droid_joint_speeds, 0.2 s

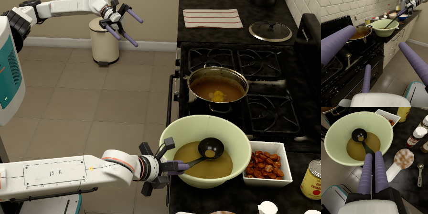R joints 126 67 46 96 128 28 -89, 751 -326 172, 67 53 -52, 73 -36 58, 11. L joints 139 112 50 130 117 40 -47, 534 298 249, 67 -73 -16, -72 -68 13, 116. Torso joints 748. Camera 722 -1035 989, -4 77 -64, 100 6 1

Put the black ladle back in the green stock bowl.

[-0.25, 0.03, 0.11, 0.01, 0.12, -0.17, -0.14, 1.00, 0.00, 0.00, 0.00, 0.00, 0.00, 0.00, 0.00, 0.00, 0.000]
